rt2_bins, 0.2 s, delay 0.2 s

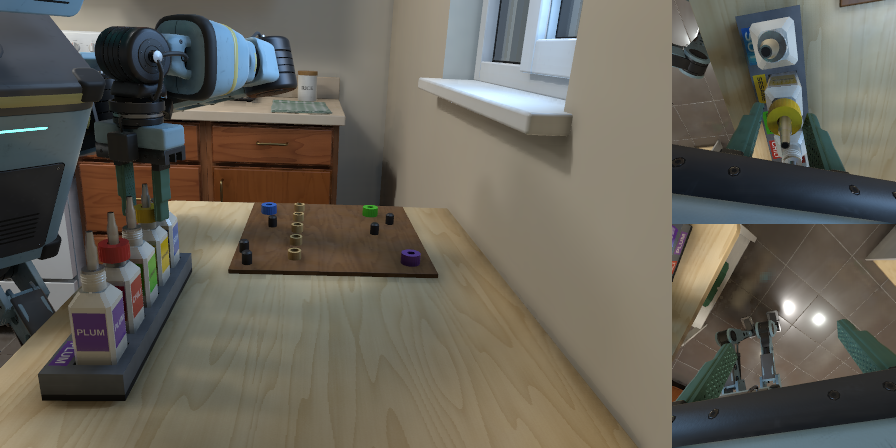R 358 -279 1041, 0 0 -100, 0 -100 0, 110. L 426 94 924, 0 0 -100, 95 31 0, 44. Base. Camera 1062 -317 1153, -56 76 -32, 80 60 4

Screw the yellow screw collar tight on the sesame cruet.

0 128 128 128 128 128 128 0 128 128 128 128 128 218 154 128 128 128
